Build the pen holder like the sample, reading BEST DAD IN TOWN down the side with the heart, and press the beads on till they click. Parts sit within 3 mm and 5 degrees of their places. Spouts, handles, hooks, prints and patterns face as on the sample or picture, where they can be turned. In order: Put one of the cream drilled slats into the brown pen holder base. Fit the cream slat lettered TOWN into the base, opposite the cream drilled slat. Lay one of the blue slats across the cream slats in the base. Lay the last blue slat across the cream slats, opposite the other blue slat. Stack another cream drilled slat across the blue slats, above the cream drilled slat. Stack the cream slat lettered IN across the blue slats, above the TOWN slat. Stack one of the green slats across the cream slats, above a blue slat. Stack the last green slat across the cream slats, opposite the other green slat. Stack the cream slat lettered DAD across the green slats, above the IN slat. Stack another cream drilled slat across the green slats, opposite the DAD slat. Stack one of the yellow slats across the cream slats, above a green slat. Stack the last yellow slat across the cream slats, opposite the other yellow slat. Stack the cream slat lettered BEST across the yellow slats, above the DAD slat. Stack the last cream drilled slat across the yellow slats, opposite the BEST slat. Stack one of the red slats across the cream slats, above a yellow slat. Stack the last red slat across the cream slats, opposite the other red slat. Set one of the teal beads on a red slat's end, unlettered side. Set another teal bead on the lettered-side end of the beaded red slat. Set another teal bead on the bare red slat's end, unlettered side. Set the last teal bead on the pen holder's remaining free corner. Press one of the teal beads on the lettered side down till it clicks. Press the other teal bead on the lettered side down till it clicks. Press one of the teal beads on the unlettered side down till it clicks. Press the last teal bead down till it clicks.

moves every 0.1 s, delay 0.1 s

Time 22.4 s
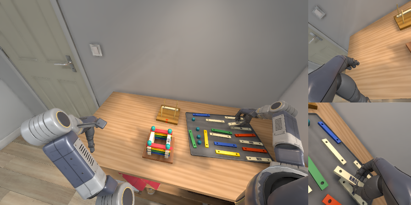C540 R633643369500600500480500598013t515533624i524561625m507560625r490542556l478541551e604606277 L439607323500600500511500401096t515512623i521394624m504394625r487393622l472396602e469620272

R479499479500481500500
R480499480500482501500
R480499480499482501500e502502491
R480499480499481500500
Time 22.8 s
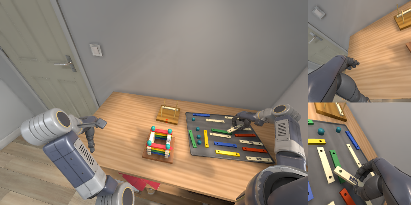C540 R625643361500600500454500589013t515533624i524561625m507560625r490543556l478542551e603609273 L439607323500600500511500401096t515512623i521394624m504394625r487393622l472396602e469620272

R480499479500481500500
R480500479500481500500
R480500480500481500500
R480499480500482501500
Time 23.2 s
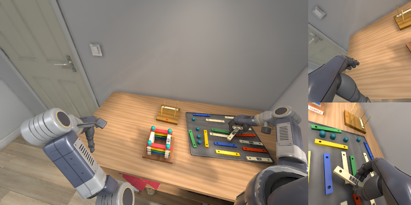C540 R616643352501600500430500571013t515533624i524561625m507560625r490543556l478542551e603611270 L439607323500600500511500401096t515512623i521394624m504394625r487393622l472396602e469620272

R480499480499482501500
R480500480499481500500
R480500479500481500500
R480499479500481500500
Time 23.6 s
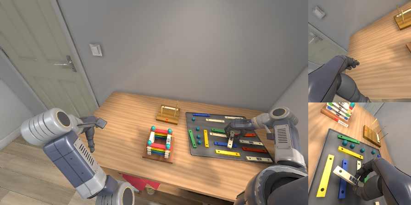C540 R607643344501600500413500549013t515533624i524561625m507560625r490543556l478542551e602613267 L439607323500600500511500401096t515512623i521394624m504394625r487393622l472396602e469620272

R480499480499481500500e500501495
R480499480499482500500
R481499480500482501500e502499493
R480499480500481501500e507494491
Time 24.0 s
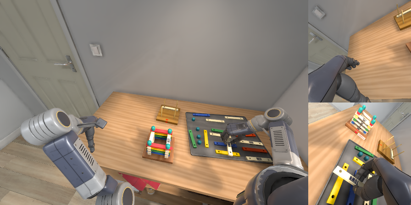C540 R599643335501600500403501523013t515533624i524561625m507560625r490543556l478542551e602614264 L439607323500600500511500401096t515512623i521394624m504394625r487393622l472396602e469620272

R480499480500481500500e511490490
R481499480500482500500e512488490
R480500479499482500500e512487491
R480500479499481500500e512485493
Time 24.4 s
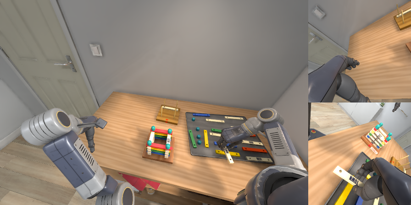C540 R590643327501600500400501494013t515533624i524561625m507560625r490543556l478542551e606609259 L439607323500600500511500401096t515512623i521394624m504394625r487393622l472396602e469620272

R480499480500481501500e512483494
R480499480500482501500e513481495
R480500480500482500500e512480498
R481503480500482500500e510483500
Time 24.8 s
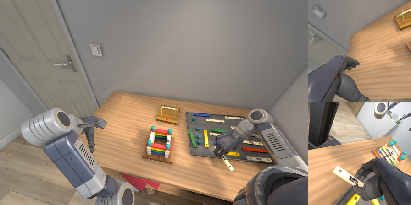C540 R581644319501600500406501466013t515533624i524561625m507560625r490543556l478542551e612601257 L439607323500600500511500401096t515512623i521394624m504394625r487393622l472396602e469620272

R482507481500483501500e507486502
R487516486500488501500e506487503
R493524493500493500500e505488504
R497521497e503494504
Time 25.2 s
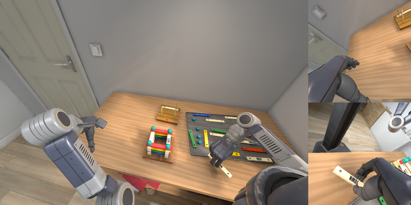C540 R575649312500600500415500447013t515533624i524561625m507560625r490543556l478542551e615595257 L439607323500600500511500401096t515512623i521394624m504394625r487393622l472396602e469620272

R499512499t502514496i499493498m499493497
R500504499t501505499i500498499m500497499
Rt500499500i500501500m500501500
R499500499t500498500i500502500m500502500
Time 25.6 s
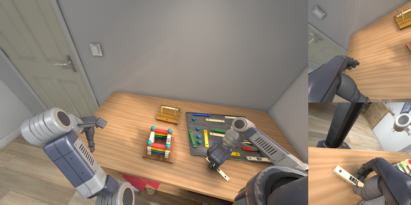C540 R575654312500600500416500446015t515532625i524561625m507561625r490543556l478542551e615595257 L439607323500600500511500401096t515512623i521394624m504394625r487393622l472396602e469620272

Rt500497500i500503500m500503500
Rt500497500i500504500m500503500
Rt500497500i500503500
Rt499496500i500501500
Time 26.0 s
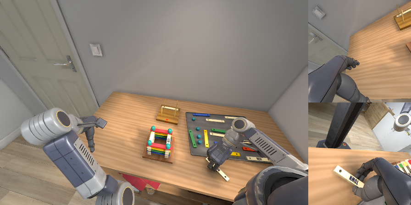C540 R575654312500600500416500446020t516530624i524565625m507564625r490543556l478542551e615595257 L439607323500600500511500401096t515512623i521394624m504394625r487393622l472396602e469620272

Rm500501500
Ri500499500
Rt500498500
hold
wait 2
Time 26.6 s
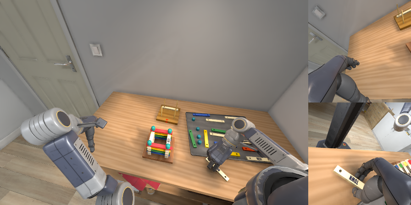C540 R575654312500600500416500446024t515526624i524565625m507565625r490543556l478542551e615595257 L439607323500600500511500401096t515512623i521394624m504394625r487393622l472396602e469620272

hold
Re494511499
Rt500501500e489522497
Re486525497
Re485525498
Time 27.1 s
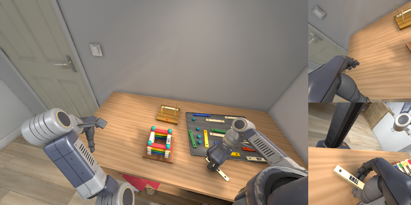C540 R575654312500600500416500446024t515527624i524565625m507565625r490543556l478542551e611603256 L439607323500600500511500401096t515512623i521394624m504394625r487393622l472396602e469620272

R499496499
R500490499r500500501l500500501
R500485499i500501500m500501500r500499502
R499483499r500498506l501498505
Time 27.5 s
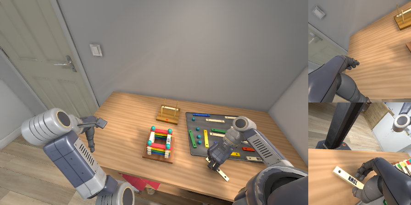C540 R575650312500600500416500446023t515527624i524565625m507566625r490543557l478542551e609605256 L439607323500600500511500401096t515512623i521394624m504394625r487393622l472396602e469620272

R499487499500505500500r500499504l501499503
R499494499500513500500l501498505
R499499499500523500500r500498504l500499504e496507480
R500500499500532500500l500499504
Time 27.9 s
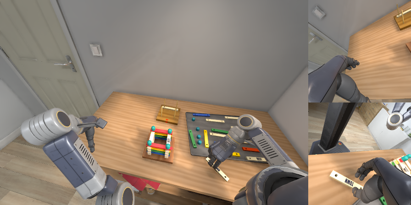C540 R575647312500600500407500463024t515527624i524566625m507566625r490541562l478539557e609606252 L439607323500600500511500401096t515512623i521394624m504394625r487393622l472396602e469620272

R500499499500533500500e480524472
R499498499501526500500r500500502e458545486
R499499499500520500500r500501501e448550498
R499500499500518500500r500501501e452539503
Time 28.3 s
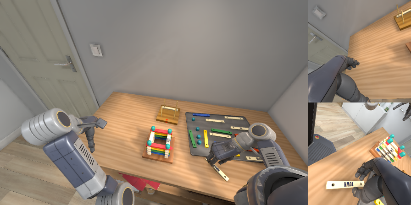C540 R575647312500600500400500504024t515527624i524566625m507566625r490540565l478539559e593623245 L439607324500600500511500401096t515512623i521394624m504394625r487393622l472396602e469620272

R499500499500518499500e460528503
R499500499500523499500e456526504
R499499499500536500500e439528506
R499499499500546500500e427524507
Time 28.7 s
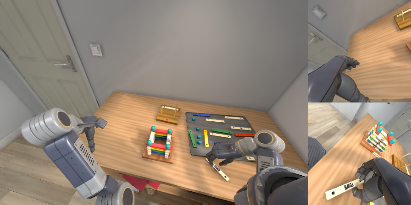C540 R575647312500600501409500542024t515527624i524566625m507566625r490540566l478539559e571635247 L439607323500600500511500401096t515512623i521394624m504394625r487393622l472396602e469620272

R499499499500550500500e424516508
R499499500500550499500
R499499499500550499500e434500498
R500499499500551499500
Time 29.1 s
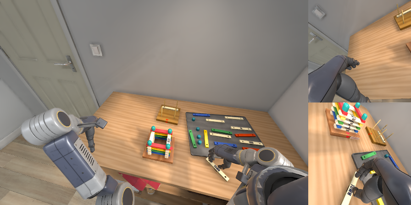C540 R575647312500600500464499593024t515527624i524566625m507566625r490540566l478539559e540639249 L439607323500600500511500401096t515512623i521394624m504394625r487393622l472396602e469620272

R500500498499550500500e445489481
R500499499500550499500
R500499500500549499500
R499499501501547499500
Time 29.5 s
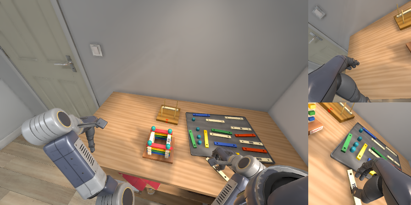C540 R575648312499600499538501593024t515527624i524566625m507566625r490540566l478539559e519633241 L439607324500600500511500401096t515512623i521394624m504394625r487393622l472396602e469620272

R499499501501542499500e479489490
R499498501501535499500
R500499501500526499500
R501499500500518499500
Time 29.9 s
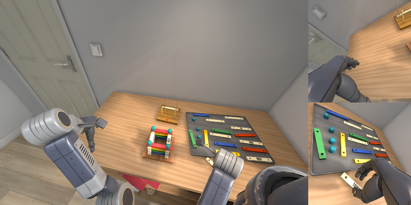C540 R575647312500600500580500560024t515527624i524566625m507566625r490540566l478539559e513630239 L439607323500600500511500401096t515512623i521394624m504394625r487393622l472396602e469620272

R501499500
R500500499500502500500
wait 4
R501500500
hold
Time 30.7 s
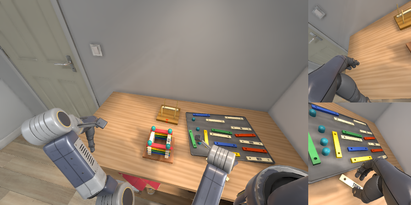C540 R575647312500600500584500554024t515527624i524566625m507566625r490540566l478539559e514630239 L439607323500600500511500401096t515512623i521394624m504394625r487393622l472396602e469620272

hold
hold
R500504498500501500500
R500508497
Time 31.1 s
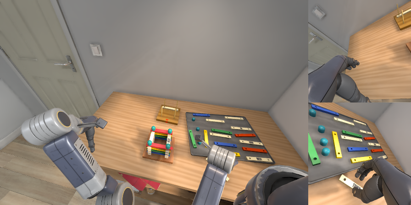C540 R575648312500600500584500554024t515527624i524566625m507566625r490540566l478539559e513630239 L439607323500600500511500401096t515512623i521394624m504394625r487393622l472396602e469620272

R500511497500501500500
R500512498e490494497
R500511499e491495498
R500508499
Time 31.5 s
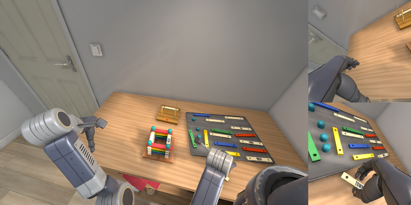C540 R575653311500600500585500553024t515527624i524566625m507566625r490540566l478539559e509628238 L439607323500600500511500401096t515512623i521394624m504394625r487393622l472396602e469620272

R500505499
hold
hold
Rt500503500i499496500m500496500
Rm500495500
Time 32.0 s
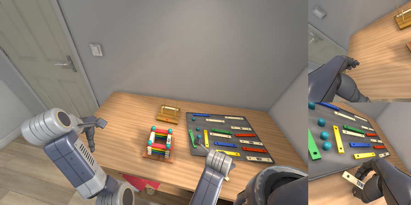C540 R575654312500600500585500553024t515528624i524566625m507566625r490540566l478539559e509627237 L439607324500600500511500401096t515512623i521394624m504394625r487393622l472396602e469620272

Rt500504500i500496500m500495500
Rt500504500i500496500m500495500
Rt500504500i500496500
Rt500502500m500499500
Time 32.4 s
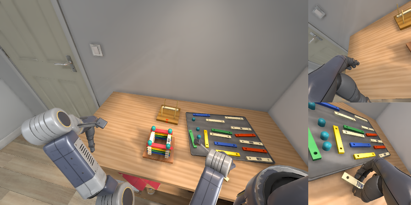C540 R575654312500600500585500553017t515529625i524561625m507560626r490540566l478539559e509627238 L439607324500600500511500401096t515512623i521394624m504394625r487393622l472396602e470620272

Rt501508498i500498499m499497498
Rt501516495i499495498m499494497r500500497l501501498
Rt502521493i498493497m499491496
Ri498492497r500500497l501501497
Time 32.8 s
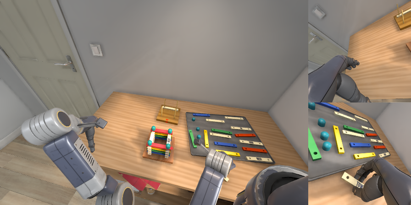C540 R575654312500600500585500553014t515531624i524559625m506559625r490540564l479539558e509627238 L439607324500600500511500401096t515512623i521394624m504394625r487393622l472396602e469620272

Ri499491497m500491496r500500497
Rl501500498
Rr500500497l500500498
R500499499
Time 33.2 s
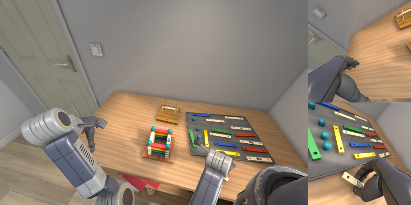C540 R575654312500600500585500553013t515531624i524559625m507559625r490540561l479540555e509627237 L439607324500600500511500401096t515512623i521394624m504394625r487393622l472396602e469620272

R500493499r500501497l500500498
R500483501
R496473507500498500500r500501498l500501498
R491467514500497500500e548524516
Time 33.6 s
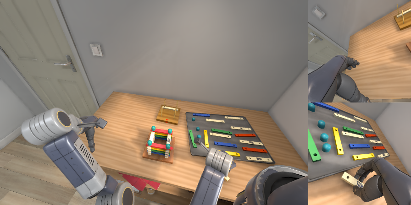C540 R575649312500600500585500553013t515531624i524559625m507559625r490541558l479540553e514630240 L439607323500600500511500401096t515512623i521394624m504394625r487393622l472396602e469620272

R489473516500496500500e560524516
R489484516500496500500r500501499l500501499
R488491517500495501500
R488494516500495501500
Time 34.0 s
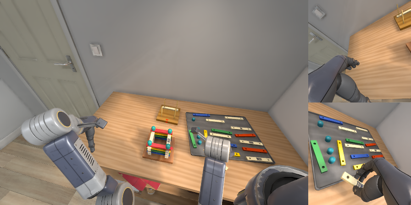C540 R570640320500600500581500558013t515531624i524559625m507559625r490542557l478542552e540639246 L439607323500600500511500401096t515512623i521394624m504394625r487393622l472396602e469620272

R488494516500495500500r499501499e582498525
R484491523500494500500e573489540
R479488532500492501500e554483552
R475485537500491501500e535480556
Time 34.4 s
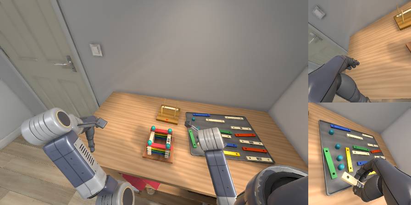C540 R563636329501600500576500565013t515531624i524559625m507559625r490543556l478542551e570635262 L439606323500600500511500401096t515512623i521394624m504394625r487393622l472396602e469620272

R473484540500490500500e520478555
R471483541501490500500e510478552
R471484541501489501500e503478548
R471484541501489500500e498478544
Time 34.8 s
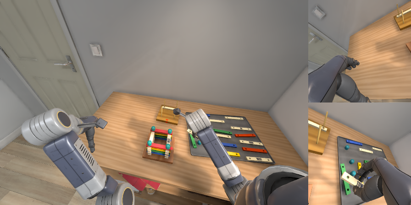C540 R552630347500600499566500575013t515531624i524559625m507559625r489543556l478542551e576625285 L439607323500600500511500401096t515512623i521394624m504394625r487393622l472396602e469620272

R472484541501490500500e494477540
R472485541501490500500e491476537
R472485541501489500500e489476533
R472487542501489500500e487477530
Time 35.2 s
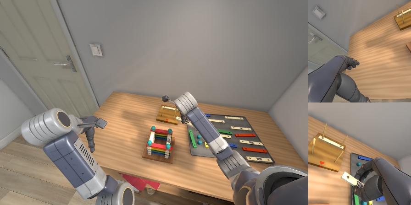C540 R540623366501600499553500585013t515531624i524559625m507559625r489543556l478542551e573614301 L439607323500600500511500401096t515512623i521394624m504394625r487393622l472396602e469620272

R472490542501489500500e485477527
R472494542501489500500e483479524
R473497541501489500500e482480521
R478500534501491500500e485484515
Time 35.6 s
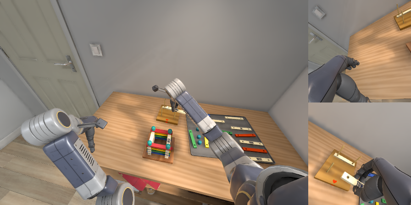C540 R527620384500600499539501592013t515531624i524559625m507559625r489543556l478542551e566604313 L439607323500600500511500401096t515512623i521394624m504394625r487393622l472396602e469620272

R486501523501494500500
R493501512501497500500
hold
hold
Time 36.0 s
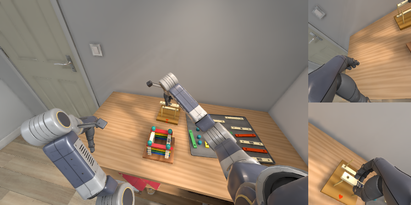C540 R522620393500600499532501595013t515531624i524559625m507559625r489543556l478542551e562601316 L439607323500600500511500401096t515512623i521394624m504394625r487393622l472396602e469620271

hold
hold
R500506498500499500500
R500511497500498500500
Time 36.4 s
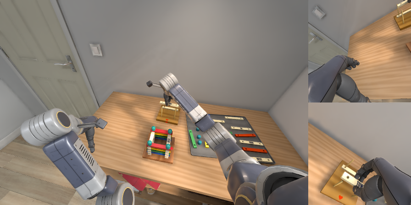C540 R522620393500600500531500595013t515531624i524559625m507559625r489543556l478542551e563602315 L439607323500600500511500401096t515512623i521394624m504394625r487393622l472396602e469620272

R500512497
R500509499
R500507499
R500506499
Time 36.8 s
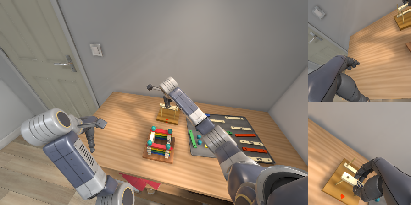C540 R522625393500600500530500595013t515531624i524559625m507559625r489543556l478542551e563604313 L439607323500600500511500401096t515512623i521394624m504394625r487393622l472396602e469620272

R500505499
R500505499
hold
hold
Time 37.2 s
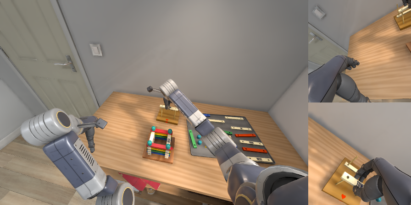C540 R522628393500600500530500595013t515531624i524559625m507559625r489543556l478542551e563605313 L439607323500600500511500401096t515512623i521394624m504394625r487393622l472396602e469620272

hold
hold
hold
R499498498
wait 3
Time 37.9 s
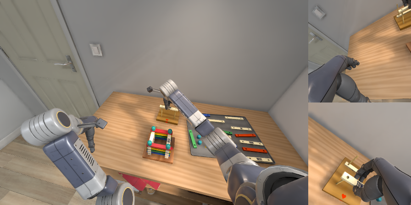C540 R522628393500600500530500595013t515531624i524559625m507559625r489543556l478542551e563605313 L439607323500600500511500401096t515512623i521394624m504394625r487393622l472396602e469620272

R500507499
R500516499
R500526499
R500533499
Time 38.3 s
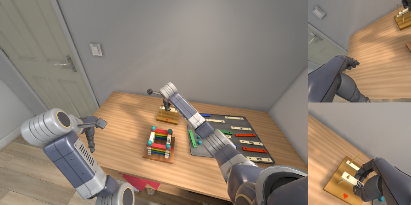C540 R522634393500600500530500595013t515531624i524559625m507559625r489543556l478542551e563608311 L439607323500600500511500401096t515512623i521394624m504394625r487393622l472396602e469620272

R500535499e501511491
R500531499e501509493
R500522498e499506495
R499512498t501514496i499493498m499493498
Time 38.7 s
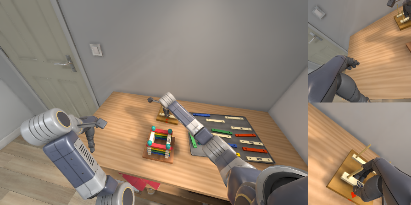C540 R522648393500600499530500595013t515531624i524559625m507559625r489543556l478542551e563613307 L439607323500600500511500401096t515512623i521394624m504394625r487393622l472396602e469620272

R500505499t500505499i499498499m500498499
Rt500499500i500501500m500501500
Rt500498500i500502500m500502500
Rt500497500i500503500m500503500
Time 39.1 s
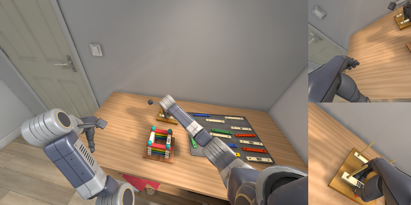C540 R522649393500600500530500595017t515530624i524561625m507561625r489543556l478542551e563613307 L439607323500600500511500401096t515512623i521394624m504394625r487393622l472396602e469620272

Rt500497500i500503500m500503500
Rt500497500
Rt500497500
Rt500497500m500501500
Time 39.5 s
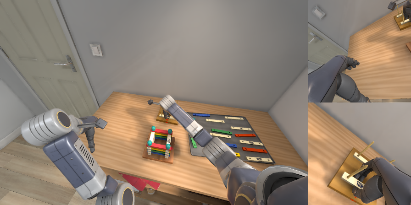C540 R522649393500600500530500595021t515527624i524563625m507563625r489543556l478542551e563613307 L439607323500600500511500401096t515512623i521394624m504394625r487393622l472396602e469620272

Ri500501500
Rt500499500
R499499499t500501500
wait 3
R500491499
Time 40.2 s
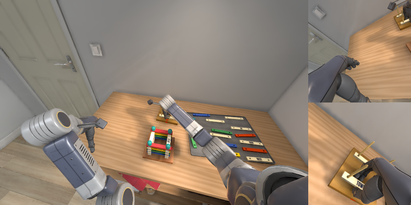C540 R522649393500600500530500595023t515527624i524564625m507564625r489543556l478542551e563613307 L439607323500600500511500401096t515512623i521394624m504394625r487393622l472396602e469620272

R500481499
R500467499t500501500i500502500m500502500r500498503l500500502
R500456498r500498506l501498505
R504450496r500499505l500499503
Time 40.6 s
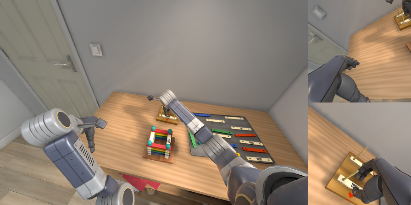C540 R522636393500600500530500595023t515527624i524565625m507565625r490541559l478541553e563609310 L439607323500600500511500401096t515512623i521394624m504394625r487393622l472396602e469620271

R510453492l501498505e509484510
R523468483500499500500r500500502e520495498
R536485475500498500500
R542499471500497500500r500500502l500500502
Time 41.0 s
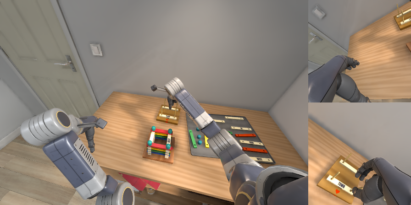C540 R532622386500600500528500596024t515527624i524566625m507566625r490541563l478539558e571608308 L439607323500600500511500401096t515512623i521394624m504394625r487393622l472396602e470620272

R543506471r500500502
R542511471499498500500r500500502
R541514472499498500500r500500502e521520463
R540515472500497500500l501500500
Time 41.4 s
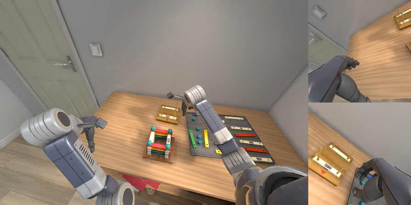C540 R550627374500600500525500597024t515527624i524566625m507566625r490541565l478539559e581617293 L439607323500600500511500401096t515512623i521394624m504394625r487393622l472396602e469620272

R541515472
R541516471500498499500
R540516471499497499500
R540515472
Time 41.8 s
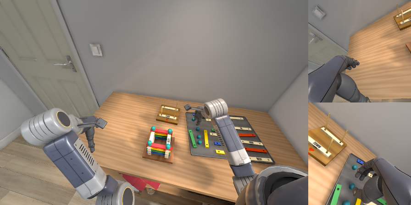C540 R568634362500600500521500598024t515527624i524566625m507566625r490541566l479539559e583626274 L439607323500600500511500401096t515512623i521394624m504394625r487393622l472396602e469620272

R541515472500498500500e496512463
R540516472500498500500
R540516472500498500500
R540515473500498500500
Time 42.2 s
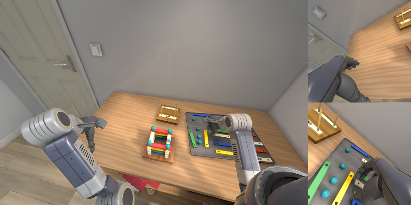C540 R586641350500600500518500598024t515527624i524566625m507566625r490541566l479539559e579632259 L439607323500600500511500401096t515512623i521394624m504394625r487393622l472396602e469620272

R537514474499498499500
R528510480499498499500e486506491
R518506487e487505499
R508503493e493503501
